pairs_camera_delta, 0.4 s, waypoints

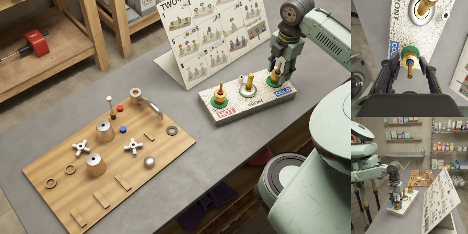R 333 -145 1179, 2 60 80, -59 -64 49, 48. Base. Camera 943, -1 -60 -80

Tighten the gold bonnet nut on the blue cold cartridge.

position x=+0 y=+0 z=+0 rotation rx=-0.7 ry=-29.3 rz=-39.3 grip=-19 | base forward=+0 left=+0 turn_left=+0.0
